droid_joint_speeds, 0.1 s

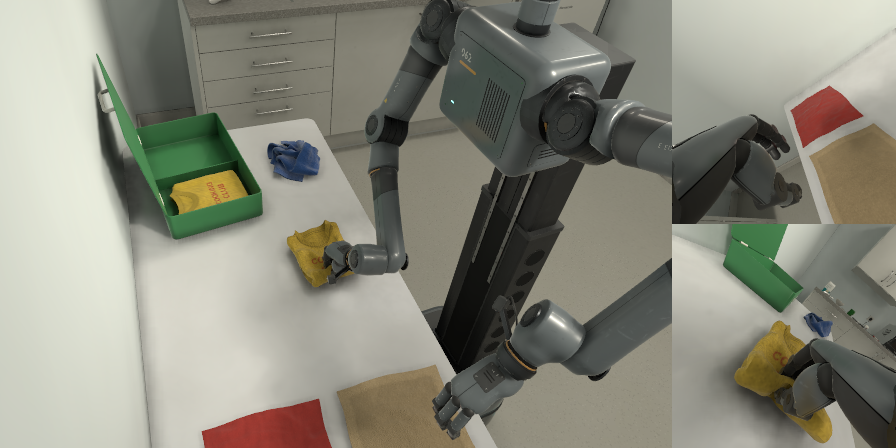R joints 22 10 -78 68 10 -106 160, 377 -100 29, 1 -14 -99, 7 -99 14, 1, tips 18 42 121, 25 59 124, 6 60 124, -13 55 121. L joints 26 118 -85 120 -38 -11 141, 377 442 271, -1 0 -100, -100 -9 1, 46, tips 17 -15 124, 26 -78 125, 6 -78 125, -15 -78 121. Torso joints 837. Base. Camera 768 720 1106, -31 -64 -70, -92 38 5

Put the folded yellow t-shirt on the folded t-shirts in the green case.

[-0.06, 0.22, 0.12, 0.49, -0.07, -0.29, -0.08, 1.00, 0.000, 0.000, 0.000, 0.000, 0.000, 0.000, 0.000, 0.000, 0.000, 0.000, 0.000, 0.000, 0.01, 0.00, -0.01, -0.01, -0.01, 0.00, 0.01, 0.52, 0.000, 0.000, 0.000, 0.000, 0.000, 0.000, 0.000, 0.000, 0.000, 0.000, 0.000, 0.000, 0.001, 0.000, 0.000, 0.00]
